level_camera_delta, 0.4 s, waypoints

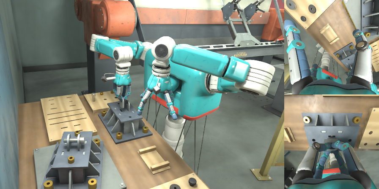R -66 477 961, 0 100 0, 30 0 95, 5, tips 0 -9 122, 9 0 123, 0 10 123, -9 0 122. L 77 376 695, -1 100 0, -82 -1 -57, 126, tips 0 71 123, 95 0 110, 0 -72 123, -90 0 114. Base. Camera 616, 3 43 90, 100 -7 0

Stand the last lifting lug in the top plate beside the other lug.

R500502500500500500495t500520486i469500474m500469475r528500478 L500500500t500501500i502500498m500499501r496500496 B500500500
